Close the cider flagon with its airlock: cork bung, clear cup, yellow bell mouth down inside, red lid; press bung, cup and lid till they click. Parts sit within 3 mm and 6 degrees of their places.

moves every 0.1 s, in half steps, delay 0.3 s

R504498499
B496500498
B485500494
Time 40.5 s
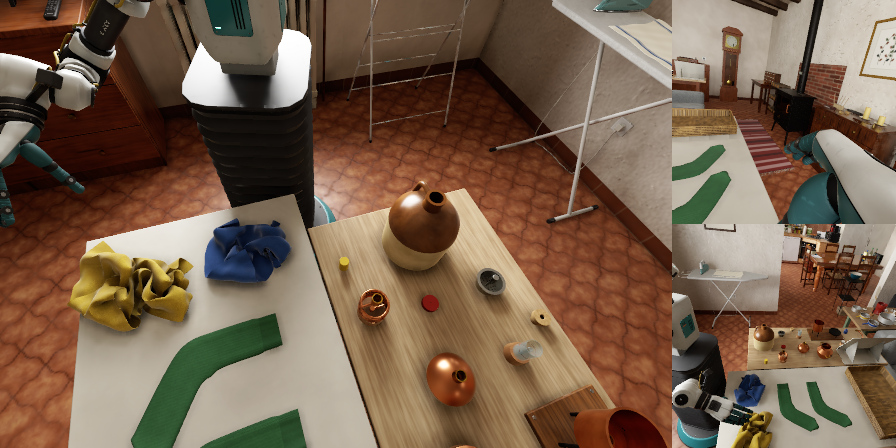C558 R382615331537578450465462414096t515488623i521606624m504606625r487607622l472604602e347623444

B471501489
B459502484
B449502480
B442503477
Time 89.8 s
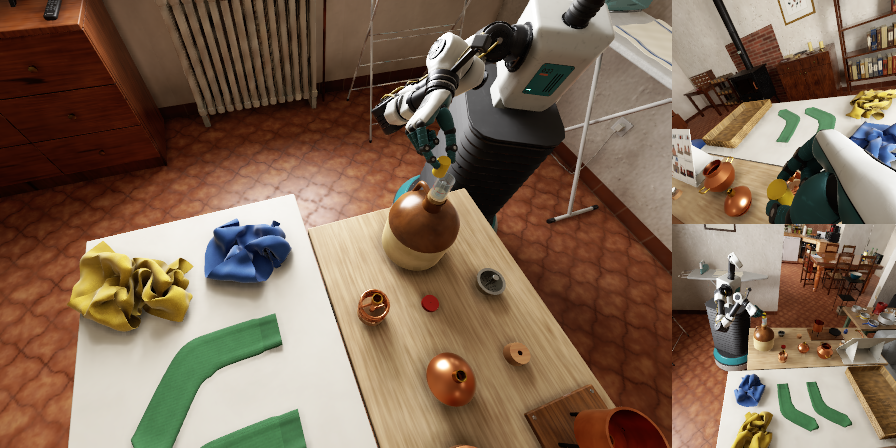C558 R564609361537554425410499455012t515526624i515562625m507545563r490543556l478542551e556654448

hold
hold
hold
hold
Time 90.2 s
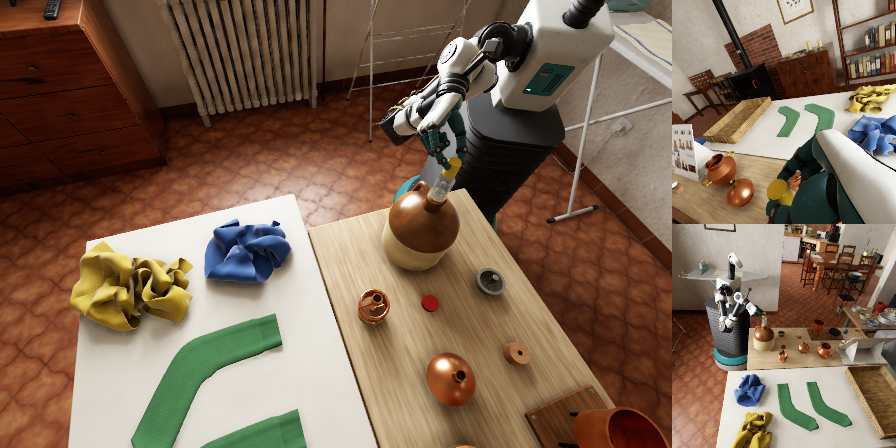C558 R570612363536554424410499456012t515526624i515562625m507545563r490543556l478542551e562659445

hold
R504498499
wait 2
R504496501
hold
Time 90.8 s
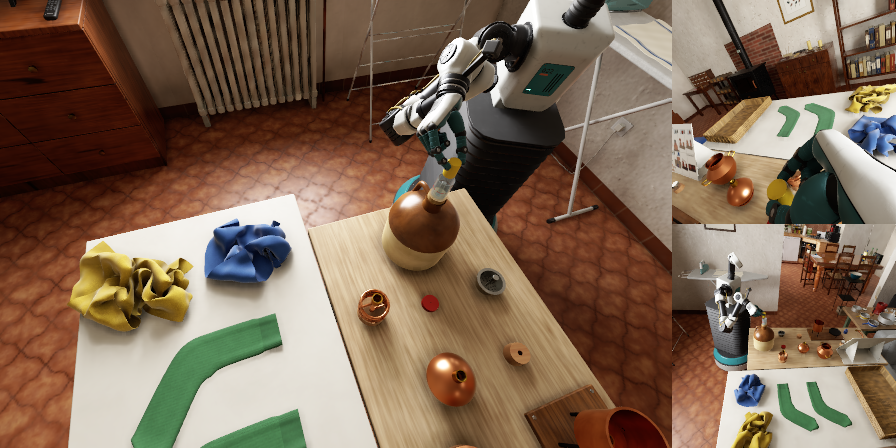C558 R570613363537554425410499456012t515526624i515562625m507545563r490543556l478542551e562659445

hold
R503496496
R501498494500500498500
R501504496
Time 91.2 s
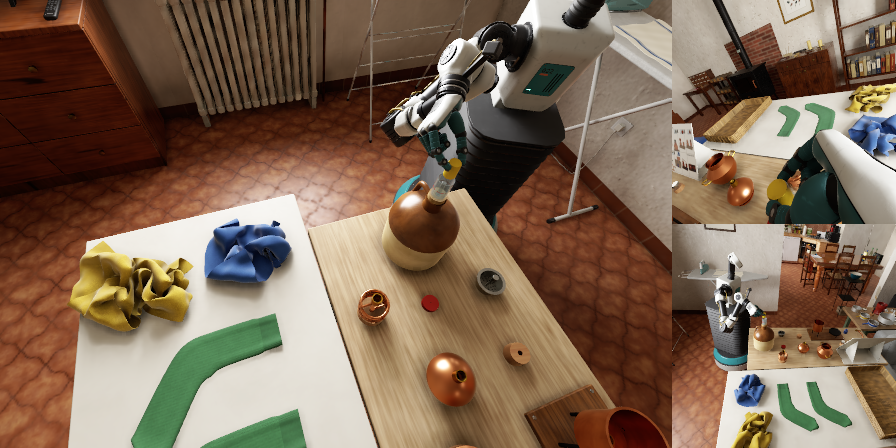C558 R570613362537554425410499456012t515526624i515562625m507545563r490543556l478542551e563660444

R502508500500500500500
R504510503
R504512501
R504516501
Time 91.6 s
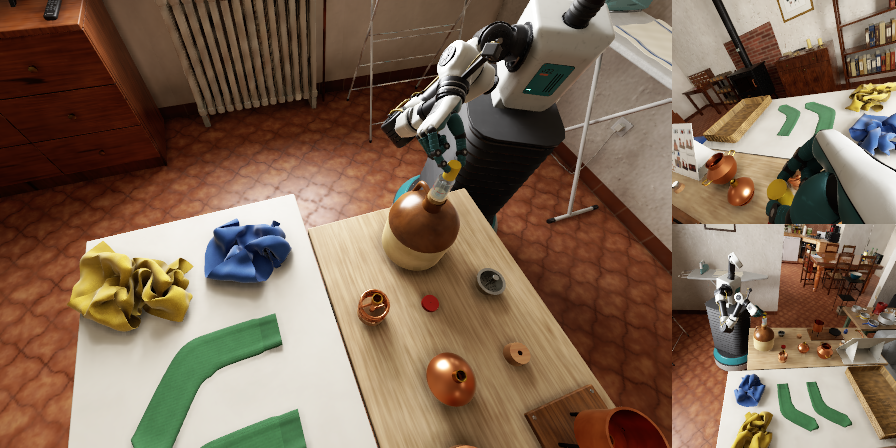C558 R570613361537554425410501456012t515526624i515562625m507545563r490543556l478542551e563660444

R504518501
R504516501
R504510501
R502506500
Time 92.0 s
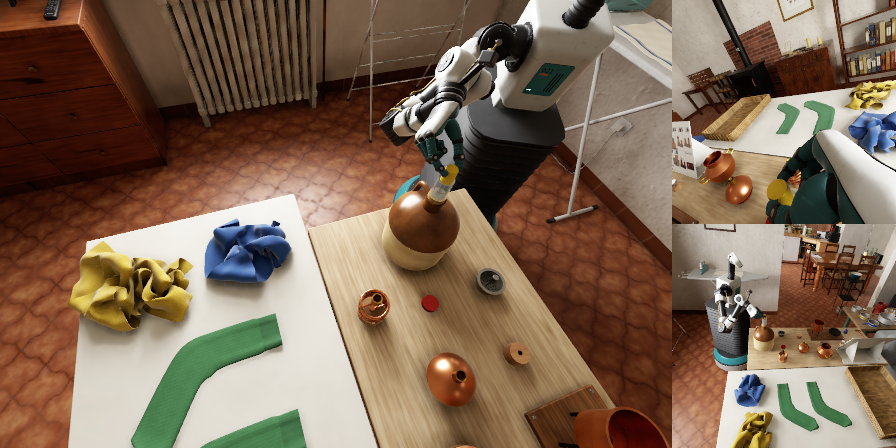C558 R570617362537554425410500456012t515526624i515562625m507545563r490543556l478542551e562662448

R502502500
hold
hold
hold
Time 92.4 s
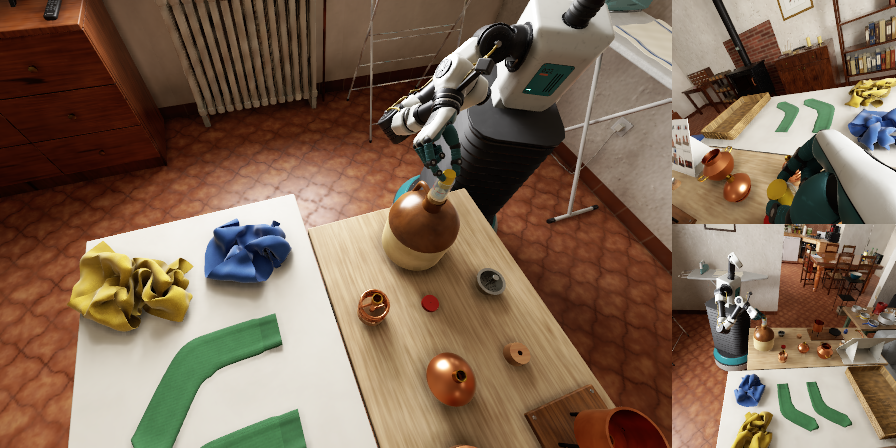C558 R570620362537554425410500456012t515526624i515562625m507545563r490543556l478542551e562663451

Rt501508498i501492498
Rt499500500i500499500
Rt500498500i500502500
Rt500496500i500504500
Rt500490500i500513500m500500502r500499502l500499501
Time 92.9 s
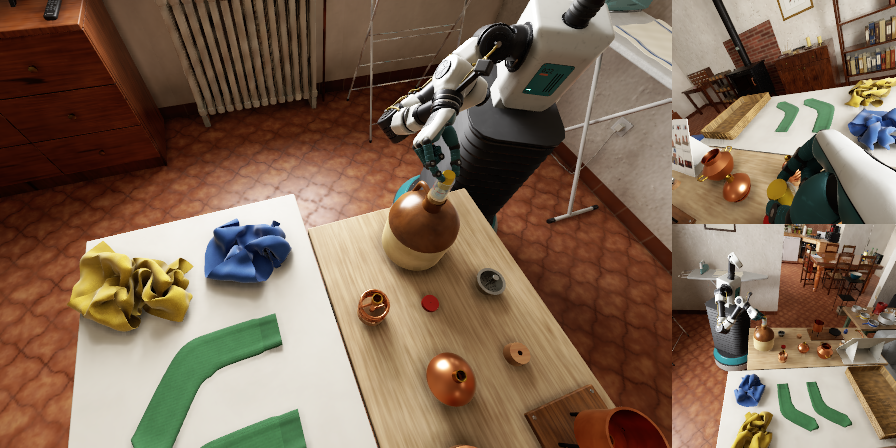C558 R570621362537554425410500456012t515526624i515562625m507545563r490543556l478542551e561663451

Rt500478500i500525500m500497504r500497503l501497503
Rt500482500i500523500m499499509r500498506l501498505
Rm499499507r500499504
Rm500501506l500500502
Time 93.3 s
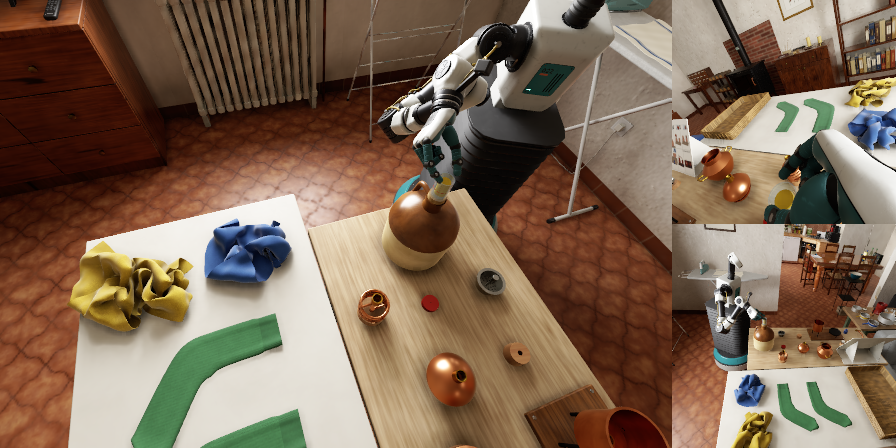C558 R570621362537554425410500456024t515519624i515571626m507544564r490542557l478541551e561663451

Ri500501500m500501503r500500502l500500502
R504494503m500501502
Rr500500502
R499484494502502502500m500500501r500500502l500500502
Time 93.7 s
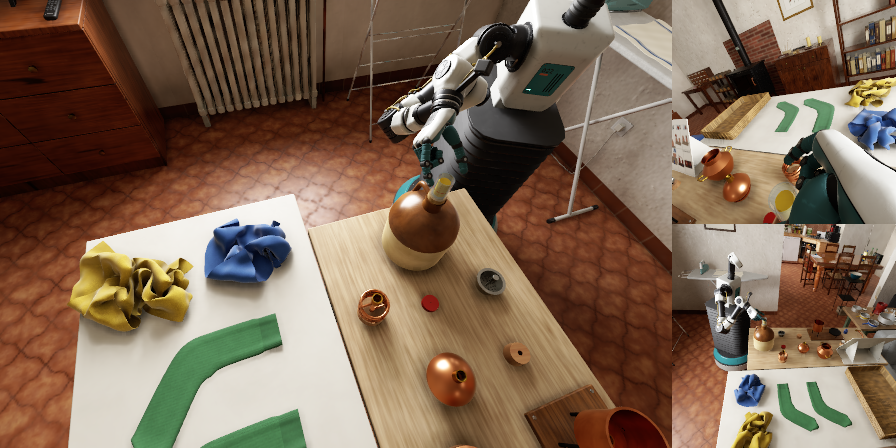C558 R570621362537554425410500456048t515503624i515590626m506543572r490541561l478539556e561663451

R493468483504504503500r500500502
R484458461510506504500r500500502
R472460440515512507500r500500502l501500501
R467468431519514507500
